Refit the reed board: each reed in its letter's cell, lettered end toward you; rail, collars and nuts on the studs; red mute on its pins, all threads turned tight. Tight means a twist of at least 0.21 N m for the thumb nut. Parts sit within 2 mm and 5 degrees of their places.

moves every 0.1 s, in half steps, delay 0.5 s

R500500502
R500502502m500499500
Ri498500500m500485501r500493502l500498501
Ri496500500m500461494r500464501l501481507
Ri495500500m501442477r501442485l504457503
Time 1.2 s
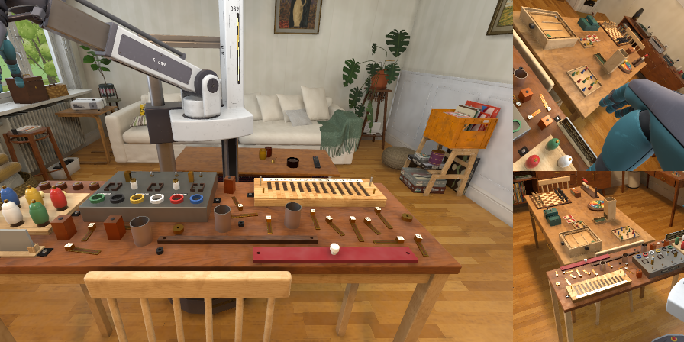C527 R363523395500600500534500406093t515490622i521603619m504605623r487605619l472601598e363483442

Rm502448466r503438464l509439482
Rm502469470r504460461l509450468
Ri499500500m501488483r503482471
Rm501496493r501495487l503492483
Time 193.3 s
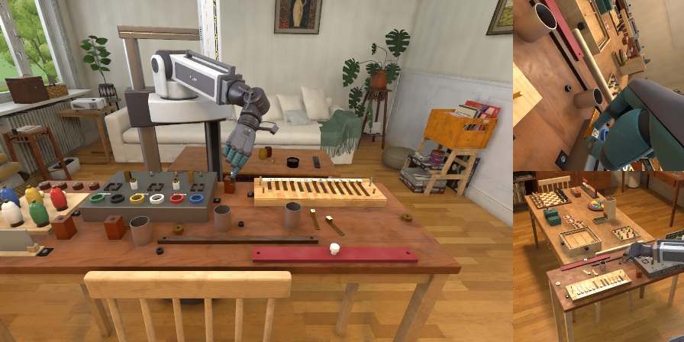C527 R488584417459591490504491400000t515537621i516562622m507532571r492528565l483531557e484535470

R506534504
R500512502
Rt501513496m500500499r500501498l501500500
hold
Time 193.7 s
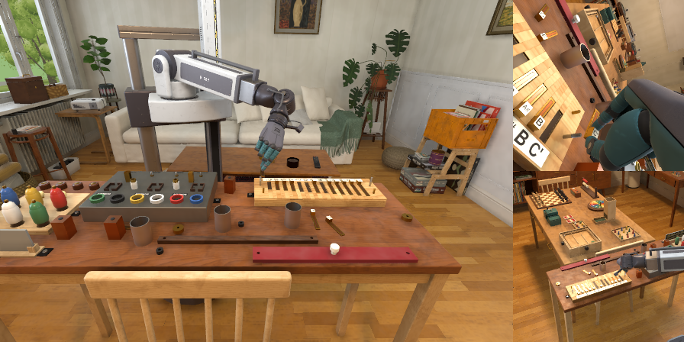C527 R510587432457589488503489401000t515537621i516562622m507532571r492528565l483531557e504538482

hold
hold
R498502500
hold
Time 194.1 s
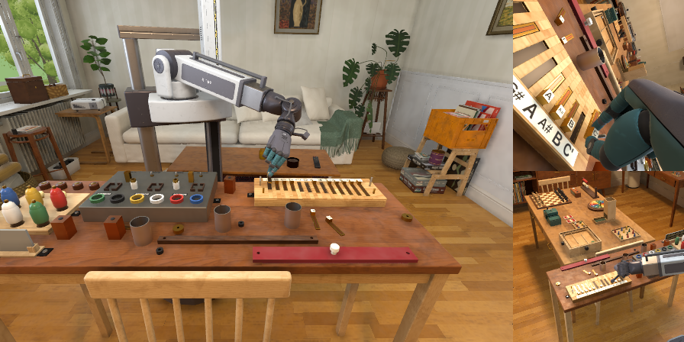C527 R514593434456589489503489401000t515537621i516562622m507532571r492528565l483531557e508543483

hold
hold
R498514502502502498500
R498528502504506496500
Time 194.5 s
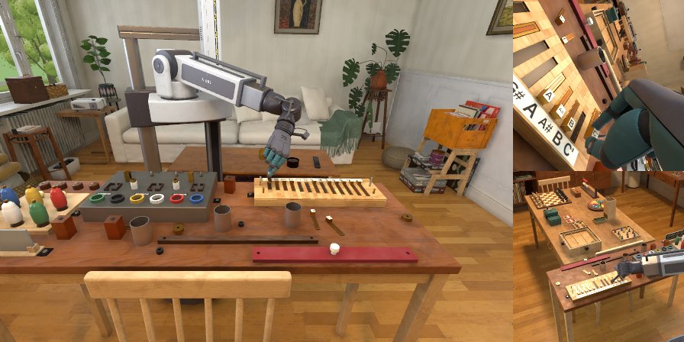C527 R514593434456589489503489401000t515537622i516562622m507532570r492529564l483531556e508543483

R498528500
R500518502
R501508506
R503504508502500496500
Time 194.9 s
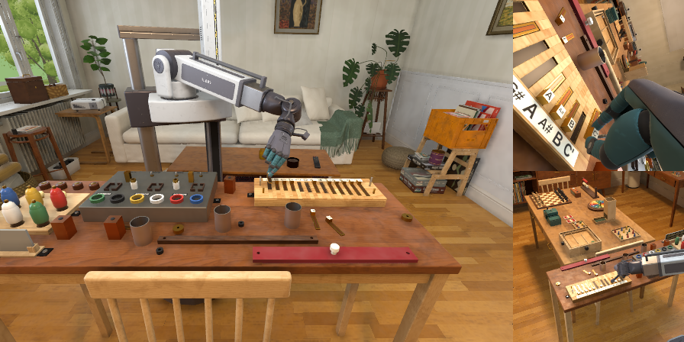C527 R514594434456589489503489401000t515537622i516562622m507532570r492529564l483531556e508544482

R498504506507500483500
R492504499511500469500t503513495
R488502499508500473500
R490502499503500486500t503509497i502489498
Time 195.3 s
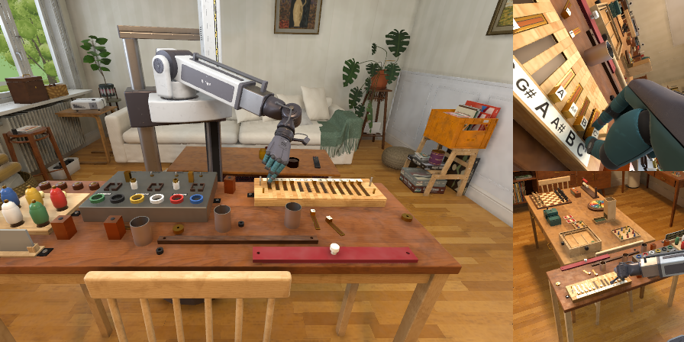C527 R514599434457590492500491400000t515537622i516562622m507532570r492529564l483531556e509547481

R494504499t500503499i500496499r500500499
Rt499500500i500501500r500499500
Rt499500500r499500500
Rt499499500i500501500r500501500
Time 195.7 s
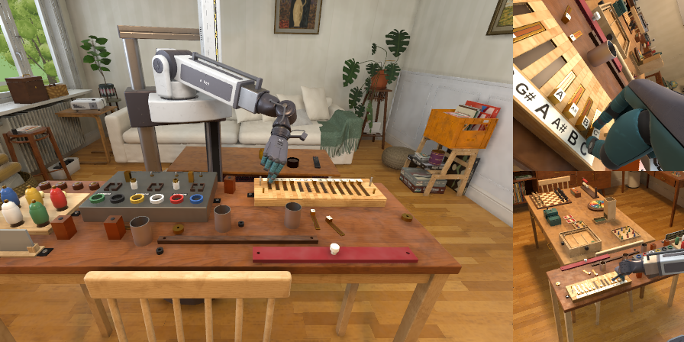C527 R514599434470595497499497400000t514538622i516562622m507532570r492529564l483531556e504545480

Ri500501500r500501500
Rt499496500i499503500r500500499
Rt499489500i499507500m500500504r500500503l500499503
Rt500487500i500507500m500501507r499501505l499500505
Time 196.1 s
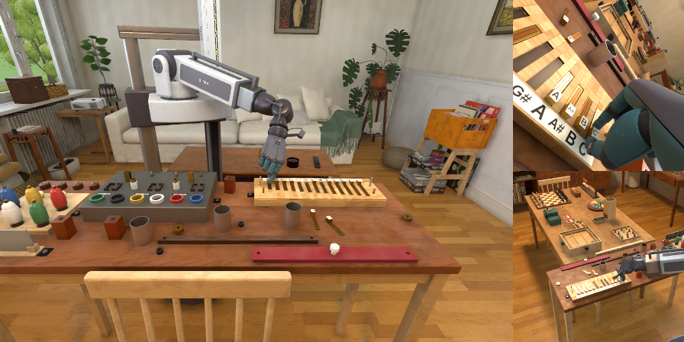C527 R514599434474596498499497400000t515537622i516563622m507532570r492528565l483531556e501544480

Rt501486500i500504500m500500509r499501506l499501510
Rt501488501i500501500m500503510l499501507
Rt502491501m500502506r500501503
Rm499503506r500501503l500501502
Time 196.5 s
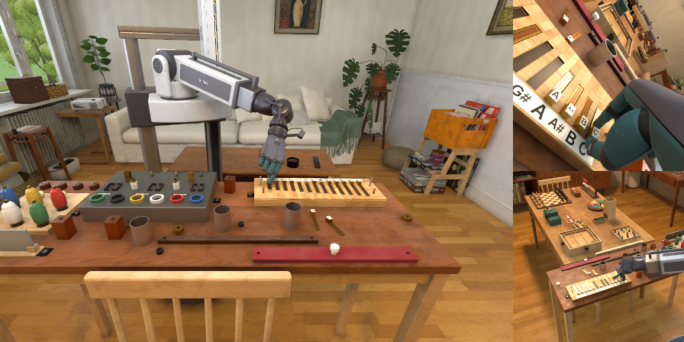C527 R514599434474596498499497400000t514536621i515566623m507532570r492529565l484531556e501544480

Rt502495502r500501503l500501502
Rt502497502i500499500r500501503l500501502
Rm500501502r500501503l500501502
Rt502498502i500499500r500500503l500500504
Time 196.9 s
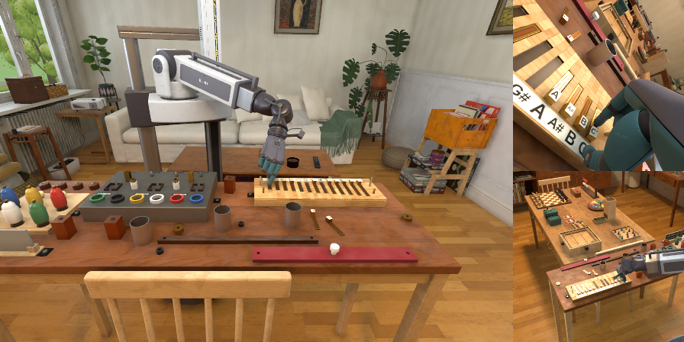C527 R513599434474596498499497400013t514524621i515571623m507534581r492530572l482531565e501544480

Ri500499500
R498504498498496502500t503499501
R500504496498494502500t502500501i500496500
R500504498498496502500t501506499i500493499
Rt501507499
Rt502508499i501496499
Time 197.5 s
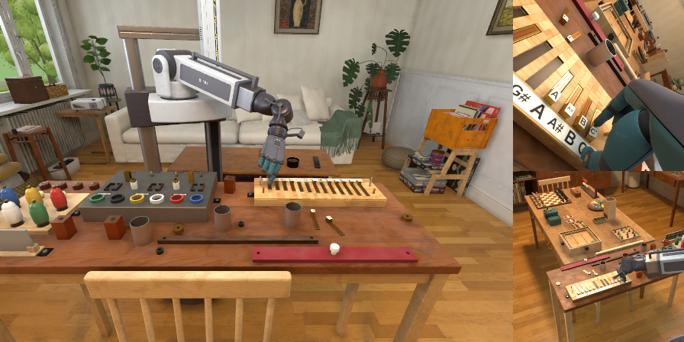C527 R513599434474596498499498400015t514523622i515570623m506536586r492532577l482532568e501543480

Rt502506500i500499500
Rt502506500i500501500
Rt502506500i500502501
Rt502507499i500501500
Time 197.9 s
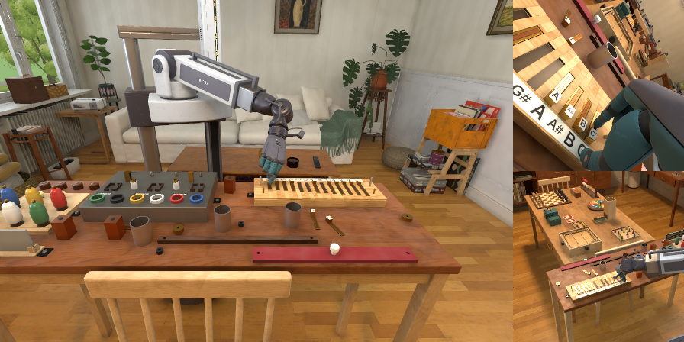C527 R514599434473596497502497400015t514522623i515566623m506536586r492531578l482532570e501544479

Rt502507499
Rt502507500i500499500
Ri499500500
Rt502505500
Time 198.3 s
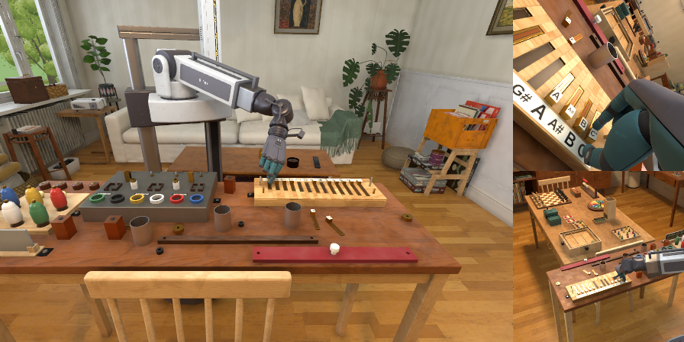C527 R514599434472596497502497400008t513527622i516563622m506536586r492531578l482532570e501544480

Rt501501500i500498500
Rt501500499i500496499
Ri500495499
Ri500496499
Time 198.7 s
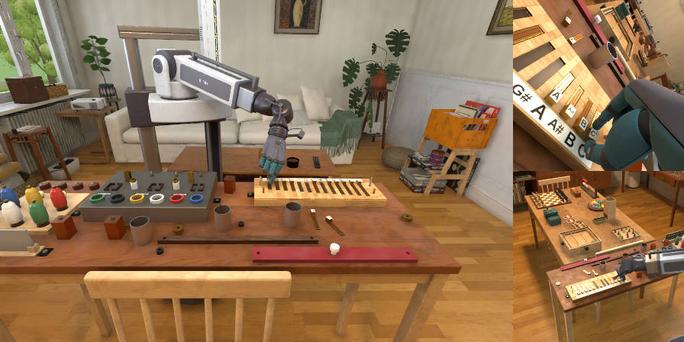C527 R514599433472596497502497400003t514532622i516564622m506536586r492531578l482532570e501544480

Rt502507498r500500499
Rt503513496i501493498m500498496r500499496l501500497
Rt503518494i502488497l502499496
Rt503516495m500498496r500499496
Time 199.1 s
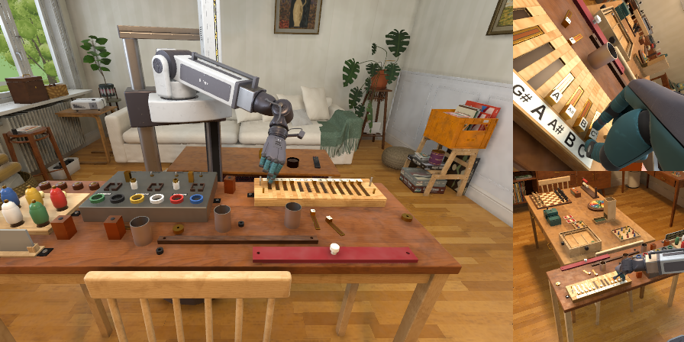C527 R514599433472596496502497400001t514533622i516562622m506536586r492531578l482532570e501544480

Rm500498496r500499496l502500496
Rm500498496r500499496l501499496
Rm500499496r500499496
R498498500m501499496r500499496l501499496
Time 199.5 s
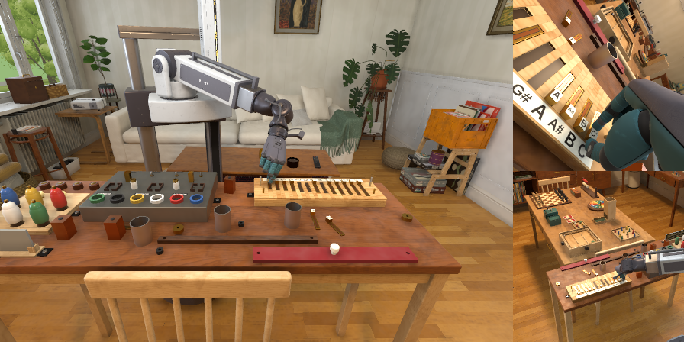C527 R514599433472596496502497400000t514535621i516560622m506535585r492531577l482532569e501544480

R496478500499500492500m501499496r500499496l501500496
R494460501497500484500t502513495i501490497m500499496r500499496
R490468501494500473500t501508498i500495499m500499496r500499496l500500498
R490488501493500467500t501506498i500496499m500500497r500500496l500501499
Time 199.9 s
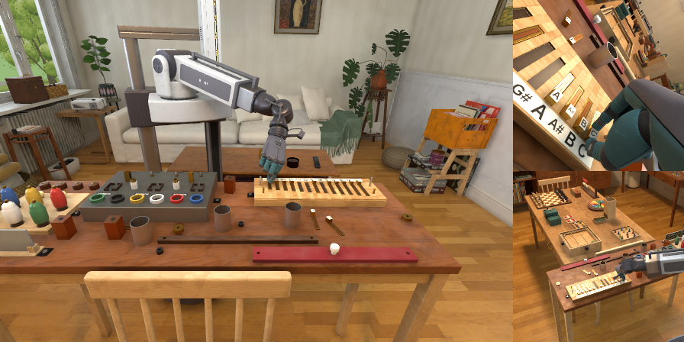C527 R514599434472596496502497400000t514535622i516560622m506533580r492530572l483531563e501544480

R492498503496500478500t501505498i501495499m500501498r500500498l500501500
Rm500501500r499501498l500501501
Rl500500502
hold
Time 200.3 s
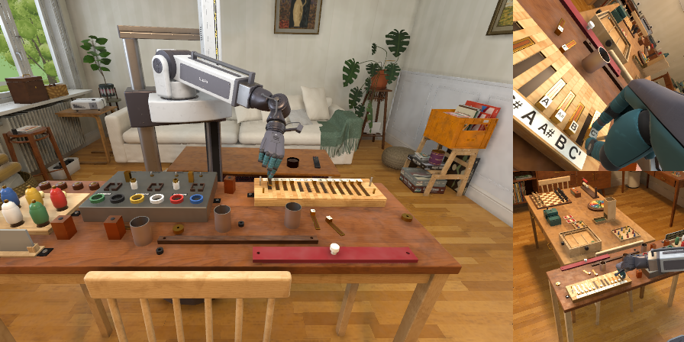C527 R514594433480598495502496400000t514536622i516561622m507532575r492528568l484530559e498540480

R498502500
R500502498 B498499500
R506500495 B496498500
R509500491 B493497500
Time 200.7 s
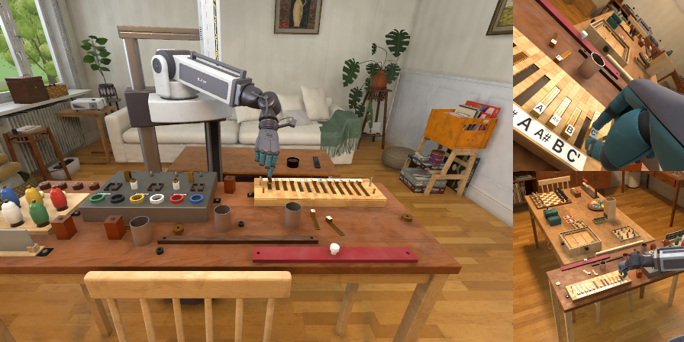C527 R513593433493600493501493400000t514535622i516562622m507533573r492529566l483531558e490539482

R513500487 B491495500
R515500485 B489494500
R517500483 B488494500
R517500483 B487494500
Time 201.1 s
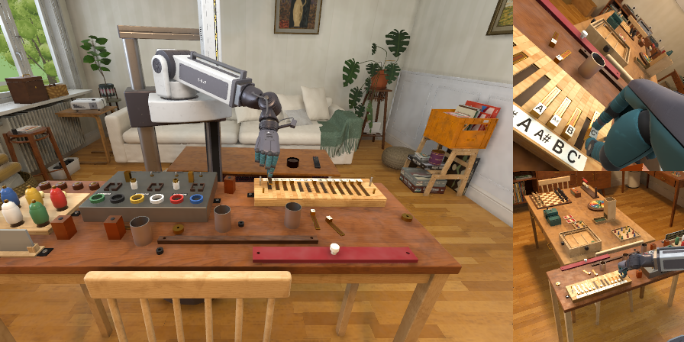C527 R513593433493600493501493400000t514535622i516561622m507533573r492529567l483531559e490539482

R517502483 B488494500
R515502483 B489494500
R513502485 B491495500
R509500491 B493497500
